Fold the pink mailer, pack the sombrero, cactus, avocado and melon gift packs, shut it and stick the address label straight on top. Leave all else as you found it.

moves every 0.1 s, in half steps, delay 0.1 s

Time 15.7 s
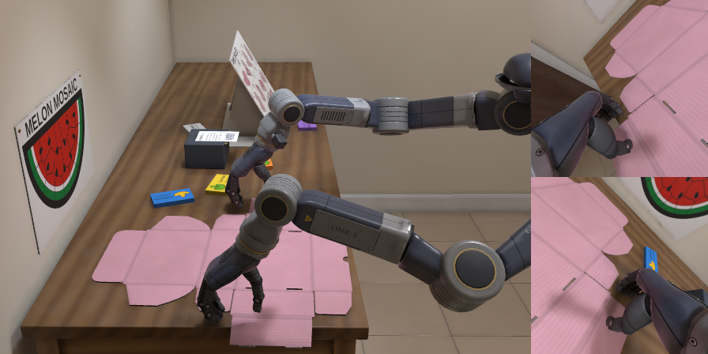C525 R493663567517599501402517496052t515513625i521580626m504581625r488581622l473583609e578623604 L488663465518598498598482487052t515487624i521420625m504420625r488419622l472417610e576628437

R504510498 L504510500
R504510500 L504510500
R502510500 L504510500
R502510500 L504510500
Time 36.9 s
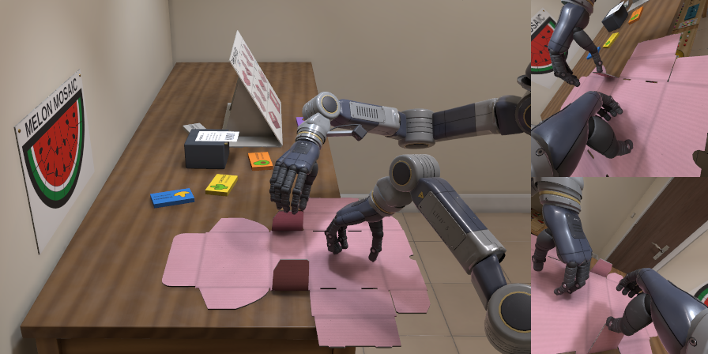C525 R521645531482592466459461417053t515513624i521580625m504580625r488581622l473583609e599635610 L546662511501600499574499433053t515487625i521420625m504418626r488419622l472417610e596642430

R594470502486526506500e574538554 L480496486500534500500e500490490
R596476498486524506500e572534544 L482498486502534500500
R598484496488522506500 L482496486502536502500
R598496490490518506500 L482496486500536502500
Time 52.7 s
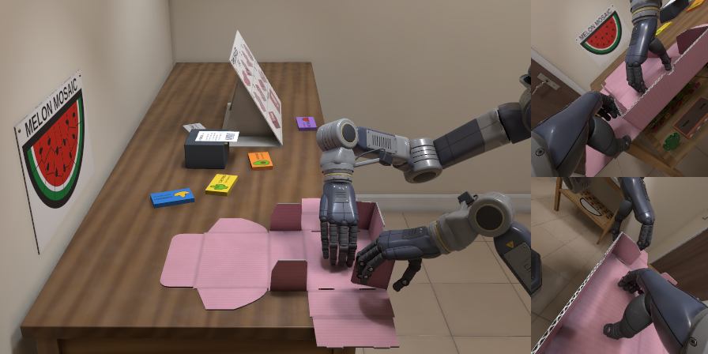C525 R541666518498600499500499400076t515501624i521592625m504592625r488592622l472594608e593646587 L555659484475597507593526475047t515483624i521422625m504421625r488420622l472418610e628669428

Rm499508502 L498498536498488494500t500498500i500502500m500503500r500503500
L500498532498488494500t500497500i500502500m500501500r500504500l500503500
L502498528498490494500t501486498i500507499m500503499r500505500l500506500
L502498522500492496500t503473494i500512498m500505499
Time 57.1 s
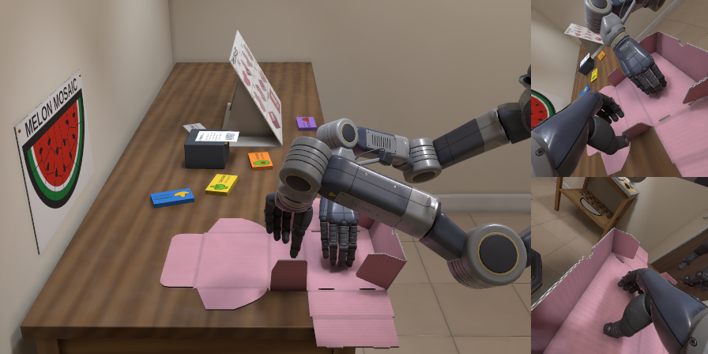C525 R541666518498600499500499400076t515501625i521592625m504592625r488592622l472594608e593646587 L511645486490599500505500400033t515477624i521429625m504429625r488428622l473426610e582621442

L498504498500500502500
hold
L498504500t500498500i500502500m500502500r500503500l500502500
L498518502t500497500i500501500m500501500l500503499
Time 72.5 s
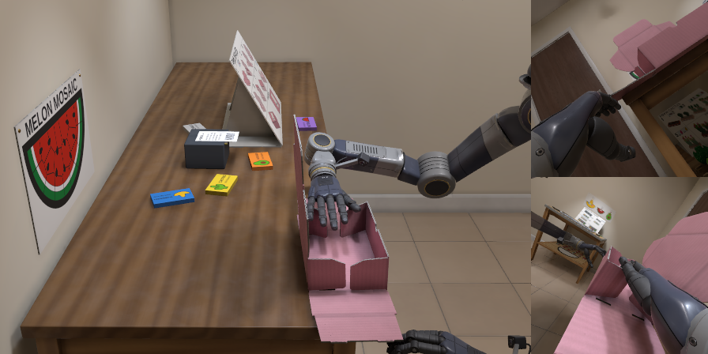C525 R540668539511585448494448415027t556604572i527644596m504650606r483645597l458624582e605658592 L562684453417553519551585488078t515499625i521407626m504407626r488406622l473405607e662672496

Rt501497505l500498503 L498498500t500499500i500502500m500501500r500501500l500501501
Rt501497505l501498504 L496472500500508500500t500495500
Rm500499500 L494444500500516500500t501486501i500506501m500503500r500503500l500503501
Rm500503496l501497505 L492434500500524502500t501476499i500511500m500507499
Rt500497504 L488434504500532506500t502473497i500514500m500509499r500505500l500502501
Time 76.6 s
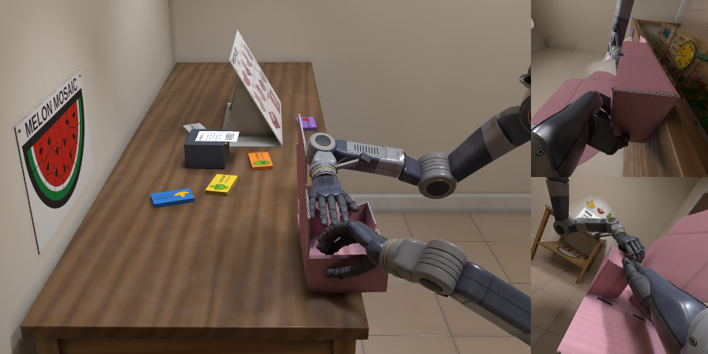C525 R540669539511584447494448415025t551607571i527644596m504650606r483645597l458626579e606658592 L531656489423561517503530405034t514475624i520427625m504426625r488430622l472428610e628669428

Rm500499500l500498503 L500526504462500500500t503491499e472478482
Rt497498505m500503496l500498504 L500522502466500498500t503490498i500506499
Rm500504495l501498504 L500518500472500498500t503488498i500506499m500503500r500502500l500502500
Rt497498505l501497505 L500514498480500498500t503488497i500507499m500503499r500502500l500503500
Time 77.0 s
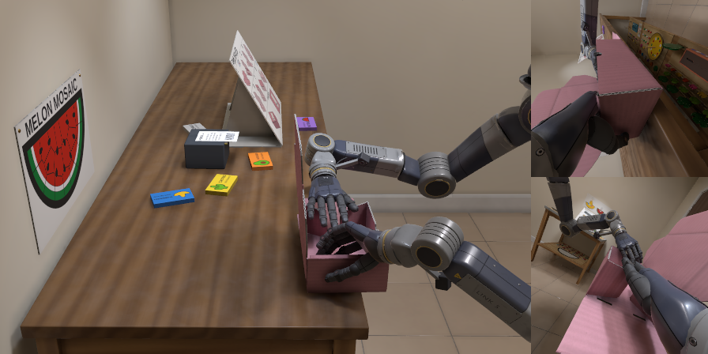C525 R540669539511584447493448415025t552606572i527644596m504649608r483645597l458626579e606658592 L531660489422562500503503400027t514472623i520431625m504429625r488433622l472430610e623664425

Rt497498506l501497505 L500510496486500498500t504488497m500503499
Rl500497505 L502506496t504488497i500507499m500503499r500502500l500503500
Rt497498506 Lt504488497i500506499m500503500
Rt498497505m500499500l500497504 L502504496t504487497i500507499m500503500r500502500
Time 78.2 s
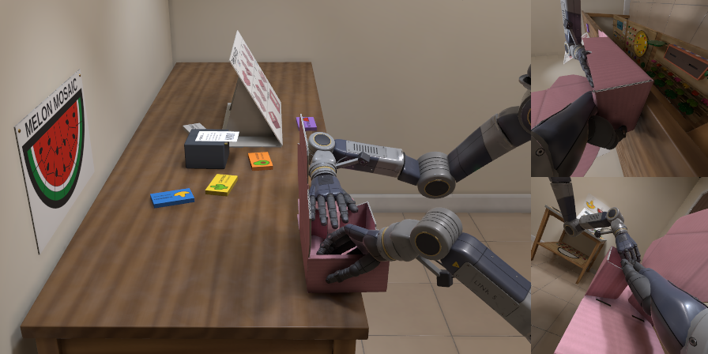C525 R540668539510584447494448415027t551605575i527644596m504650606r483645597l461623584e606658592 L531660486423563493504494400005t516460622i521441624m504440624r488440622l473439610e621663424

Lt503480491i499512496l500502500
Rt498498503 Lt503478491i499513496m500504499r500505498l500502500
Rt499498503l498496504 Lt503477489m500505498r500506498
R502528498t498499503 Li500514495m500506498l500502500
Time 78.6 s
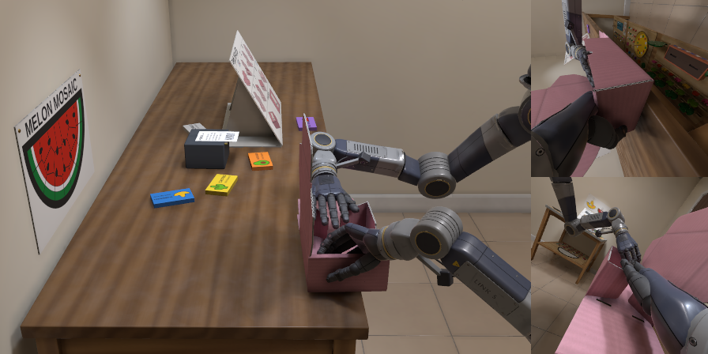C525 R540668539510584447495448415027t551605575i527644596m504650606r483645597l461623585e606658592 L531660486423563494503495400004t516460622i520441625m504441624r488442622l473441610e621663423

R498516498504500498500t500498503l498496504 Lt503480492i500512496m500505499r500504498
R494502498504502508500 Lt502483493i499510496m501504499
R492488498502502514500t497499502 L502506500t502485495i499509497m501503499
R494476498500500516500t496500502l500499501e500494508 L502514500t502487495i499508497m500502499r501503499
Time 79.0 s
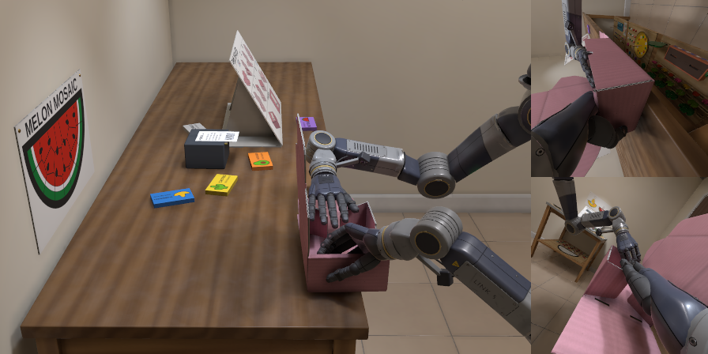C525 R539667539505586448497449414028t552604576i527644596m504650606r483645597l459619589e606658592 L531660486423563494503495400005t516461623i520442625m504442624r487442622l472443610e622663424

R498478500l501502498 L504518500t502488496i500507498r501502499
R500490500500500504500t502501498l501504496 L502526500i500506498m500501499
Rt505501497 L502534500t503489496
Rt506500497 L502540500t502489496i500507498m500501500
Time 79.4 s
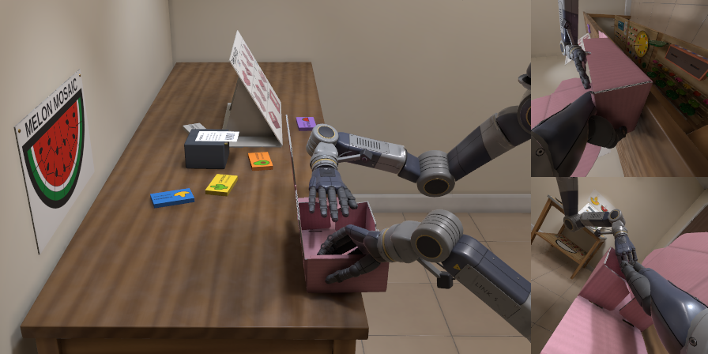C525 R538664539500586448501448414028t550604576i527644596m504650606r483645597l460622586e606657593 L531661486422562494504496400005t514462623i520442625m504442624r488443621l473443610e623664424

R500502500 L500546500
L500550500i500506498r500501500
L498550498
hold
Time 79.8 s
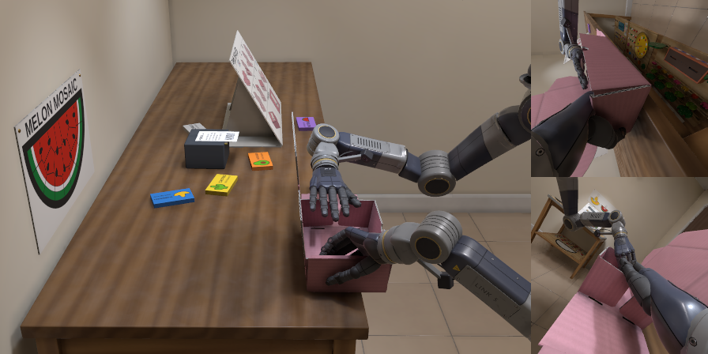C525 R538664539500586448500448414028t555604574i527644596m504650606r483645597l460623585e606657593 L532663487424565494504496400006t512462623i520442625m504441624r488442622l473443610e623664425

Lr500502499
hold
hold
hold
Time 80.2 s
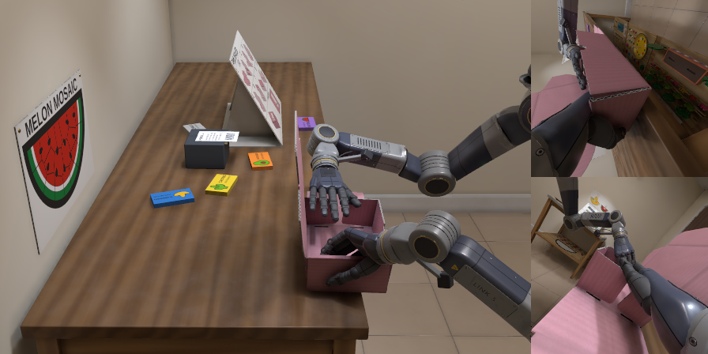C525 R538664539500586448500448414028t555604574i527644596m504650606r483645597l460623585e606657593 L532663487425566494504496400006t512462623i520442625m504441624r488442621l473443610e622664424

R498500496
R496500496
hold
hold
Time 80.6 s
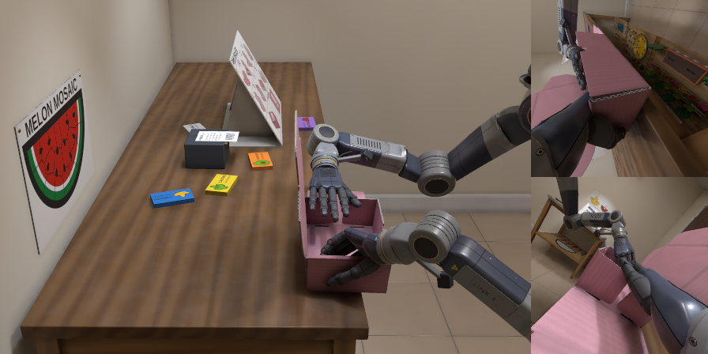C525 R538664539500586448501448414028t555604574i527644596m504650606r483645597l460623585e606657593 L532663487425566494504496400006t512462623i520442625m504441624r488442621l473443610e622664424

hold
R512506498500510496500 L496532496t505486495i500508497m500502499
R524512498500516494500 L496524496t506476490i500513495m501505498r500503499
R522520498500512490500t499500500 L496516494t507472486i499516493m501506497
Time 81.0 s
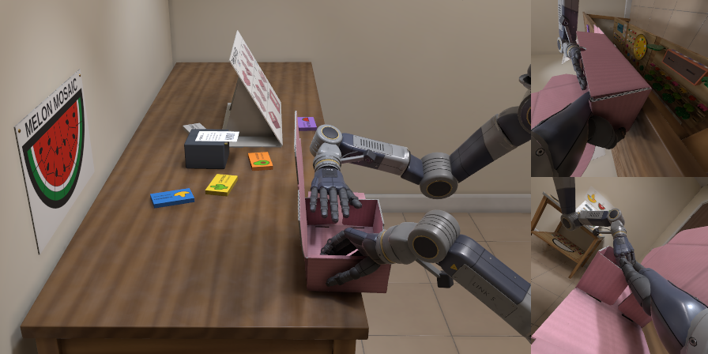C525 R540665539498586448494448415028t555604574i527644596m504650606r483645597l460623585e610661593 L532663487425566494503495400005t512462623i521442625m504441624r487442621l473443610e622663424

R514526498500504486500 L496510492t507472487l500501500
R506520498500500490500t499500501 L496508492t506474488i499515494l500503499
Rt500500501l500501499 L496506492t505480492i500511496m500505498r501503499l500502499
L496504492t501493498i501504499m500502500r500501500l500501500
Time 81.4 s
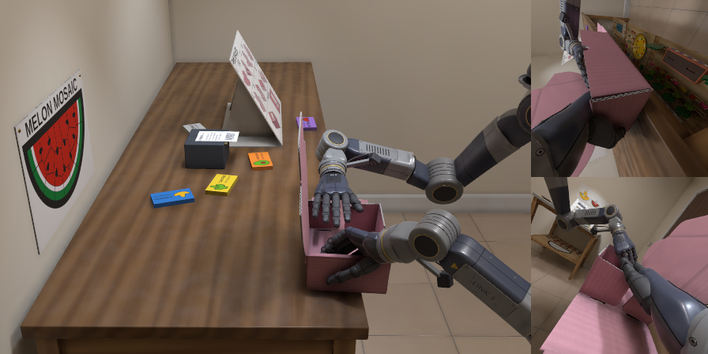C525 R542668539503585448489449415027t553605574i527644596m504650606r483645597l460624584e611662593 L532663487424565494503494400005t512461623i520442625m505441624r487441622l473443610e622663424

Rt501499501l500501499 L496502492t499500500i500499500m500499500r500499500l500499500
Rt503498501 L496500492t500501500i500499500m500498500r500498500l500498500
Rl500499501 L496496492t500499499i500501499m500501499r500501500l499500500
L498474494t500500499i500500499m500500499r500500499l500499500
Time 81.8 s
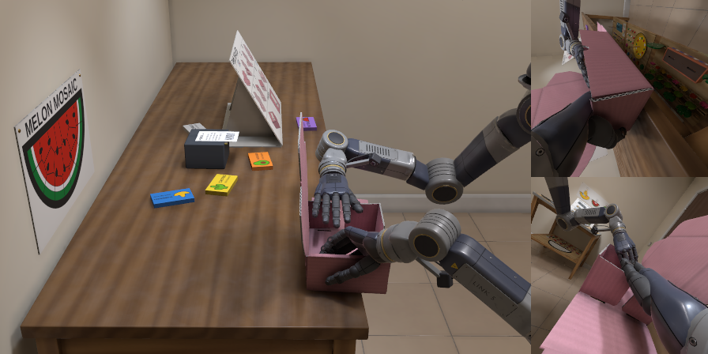C525 R542668539503586448489449415027t553605574i527644596m504650606r483645597l460624583e611662593 L531662487423564494503495400008t512463623i520440625m505439625r487439622l473441610e622663424

Rt503499501 L500450494t500503500i500497500m500497500r500497499l500497500
Rt504498501m500499500l500499500 L500438496t501510500i500492500m500492500r500494499l500487499
Rt503498501m500503496 L500438500500500500500t502510501i500494501m500493501r500493500l498489499
Rm500504495l500498501 L504444514500502492500t502509501i500494501m500495501r500493500l500491499
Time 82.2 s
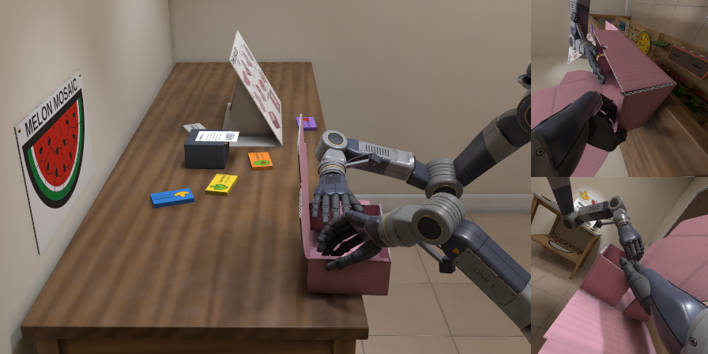C525 R542668539503586448489449415027t555604574i527644596m504648608r483645597l460623584e611662593 L531650486423563494503495400022t513471623i520434625m505433624r487434621l472431609e616658422

Rt503498501l500499500 L506452526502502482500r500496500l500497500
Rt502499501l500501499 L508468536504504474500i501498500l501500500e442446504
L510482542504504468500
Rt502499501l500502499 L510490544504504466500l500501500
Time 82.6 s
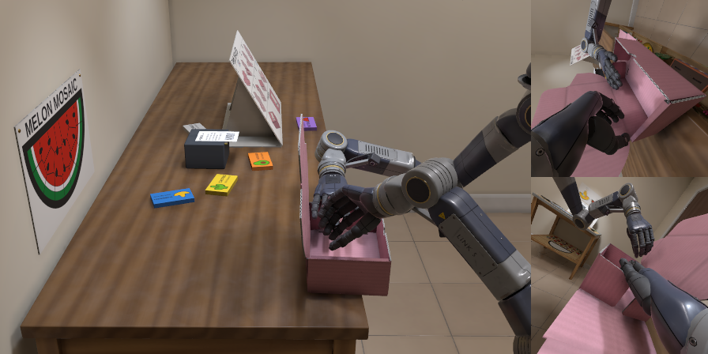C525 R542668539503586448489449415028t555604574i527644596m504650606r483645597l460623583e611662593 L533643493436577497500497400029t514475624i521431625m505431625r487430621l473428609e603646423

Rt503498501 L510494546504504468500
Rm500499500l500499501 L510504546504504468500t501500500
R504504498t504498501m500503496l500497503 L510520540504504470500
R504482498t504498500m500504495l500497503 L506548524502504482500
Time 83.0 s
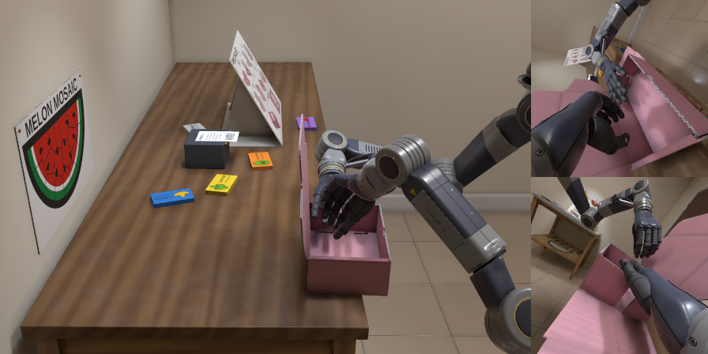C525 R542668539503586448489449415027t555604575i527644596m504648608r483645597l460623584e611662593 L536644503456590501496500400029t515475624i521431625m505431625r487430621l473429609e595641429

R508454500t504498500 L504572508500502494500
R520434508t500501499l500500501 L504576500
R532430518t498501499l500501500 L504568498
R544428526l500501499 L502552502e518524498
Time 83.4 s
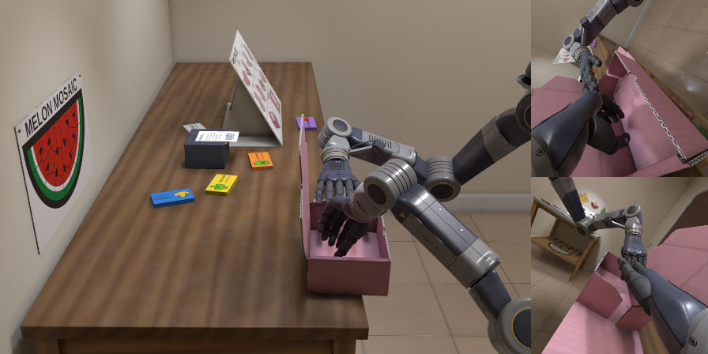C525 R546656541503586448489449415029t558603574i527644596m504650607r483645597l460622586e611661595 L536660504459591502495500400029t515475624i521431625m505432625r487430621l473429609e600649431

R554430532t498501500e510496526 L500534500500500500500
R558430534e512494526 L502526498
R560430536m500499500e508490524 L504524500
R560432536m500503496e510484534 L502520498
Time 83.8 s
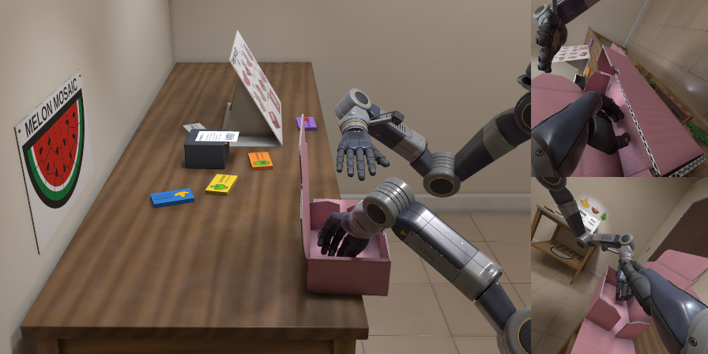C525 R558640548503586448489449415028t556604574i527644596m504650607r483645597l460623585e613660600 L536665505458591503495501400028t515475624i520433625m505431625r487430621l473429609e603652430

R554438532e510480542
R532462518e506486528 Li501498501
Li502497501
hold
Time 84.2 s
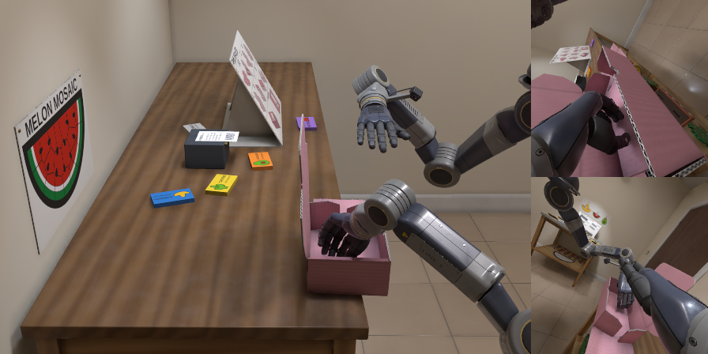C525 R566631553503586448489449415028t556604574i527644596m504650606r483645597l460623585e615657606 L536665505458591504495502400028t515475624i520433624m505431625r487430621l473429609e603652430

Li502496502
Ri500499501m500504495
Rt510492504i499495506m500503496r500499500 Li502496502
Rt522467520i497486514m500490507r501495505l501499502
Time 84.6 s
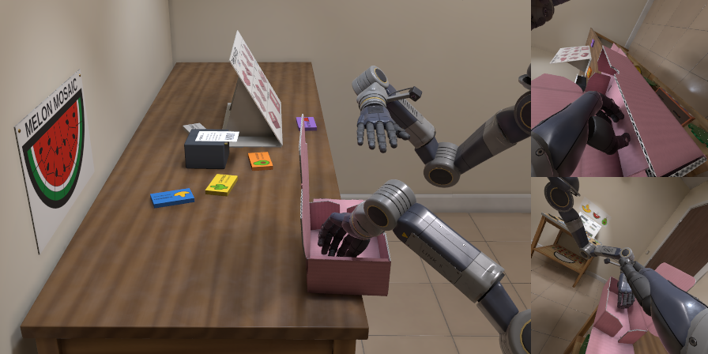C525 R566632553503585448489449415029t557603575i527642598m504651606r483645598l460623585e615657606 L536665505458591504495502400028t515475624i520433625m505431625r487430621l473429609e603652430

Rt514438538i495472522m500475515r502485513l503496506
Rt481415544i495470520m500462517r504476518l507489512 Li502495501
Rt442414531i497480512m500467511r504471517l509488512
Rt450444513i499488506l508487511 Li503494502
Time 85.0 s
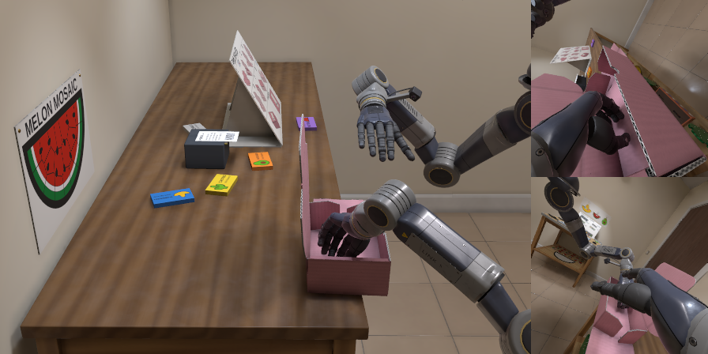C525 R566632553503585448489449415080t551518624i521612622m504614624r486621616l467613596e615657606 L536665505459591504495502400029t515475624i521432625m505431625r487430621l473429609e603652430

Rt466471499r501486505
Rt488489497l502495504
R502502502500504502500t493497499i500497501m500498500r500495501l501498502
R512522512494524508500
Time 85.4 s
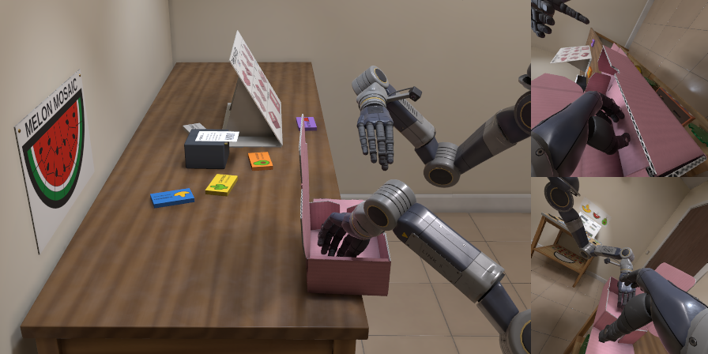C525 R566632553502586448488449415096t517489623i521606624m504606626r487607621l471604603e616657606 L536665505458591504496502400029t515475624i521432625m505431625r487430621l473429609e603652430

R524542524488544514500t498503501i500496501m500496500r500496501l501498501 Li502494501
R532548530486552516500i500498501 Li502493501
R532550530488554516500t500504501i500497501m500497500r500496500l500499501
R530552526488554516500t500504501i500497501m499500500 Li502493502
